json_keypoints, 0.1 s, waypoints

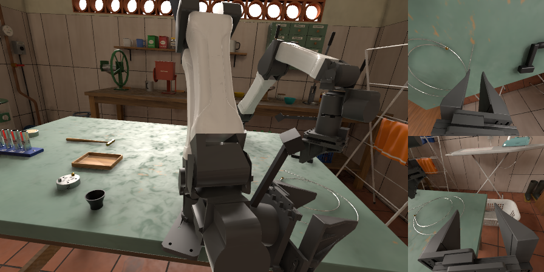R 280 -335 107, 87 42 -25, 45 -88 11, 75. L 301 -15 57, 3 -1 -100, 46 89 0, 25. Camera 163 -642 301, -26 91 -32, 95 29 6
{"right": {"points": [174.8, -385.5, 137.0, 258.0, -293.4, 101.5, 301.2, -377.4, 112.1]}, "left": {"points": [298.1, -13.1, 176.6, 311.3, 5.1, 56.7, 290.8, -34.9, 56.7]}}

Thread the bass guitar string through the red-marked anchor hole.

{"left": {"points": [298.6, -27.9, 171.8, 309.2, -4.8, 52.4, 287.2, -44.0, 51.3]}}
